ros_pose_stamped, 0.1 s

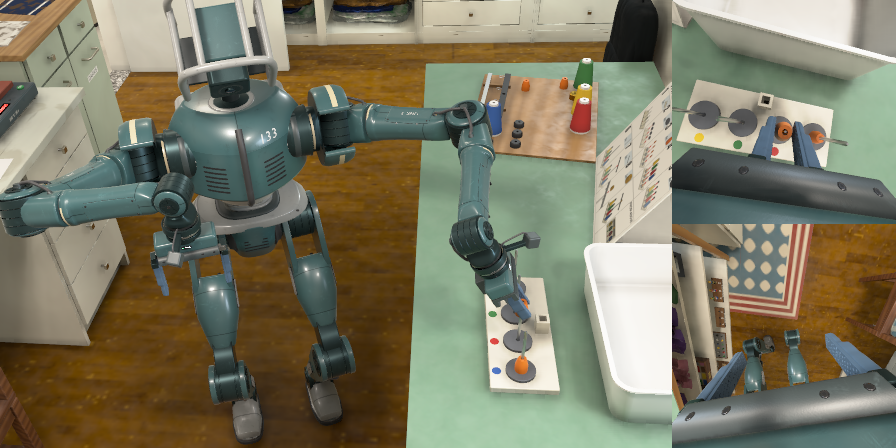R 392 -140 209, 0 0 -100, 0 -100 0, 110. L 558 463 118, 17 48 -86, 94 -34 -1, 24. Base. Camera 1465 -52 1168, -76 14 -63, 23 97 -7
right_pose: {position: {x: 0.3921, y: -0.1398, z: 0.2095}, orientation: {x: -1.000, y: 0.000, z: 0.000, w: 0.000}}
right_gripper: {position: 0.1100}
left_pose: {position: {x: 0.5576, y: 0.4635, z: 0.1181}, orientation: {x: -0.790, y: -0.553, z: -0.214, w: 0.155}}
left_gripper: {position: 0.0235}
base: {forward: 0.0000, left: 0.0000, turn_left: 0.000}

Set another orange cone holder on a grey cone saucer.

left_pose: {position: {x: 0.5567, y: 0.4635, z: 0.0762}, orientation: {x: -0.792, y: -0.553, z: -0.208, w: 0.153}}
left_gripper: {position: 0.0010}
base: {forward: -0.0001, left: 0.0000, turn_left: 0.000}
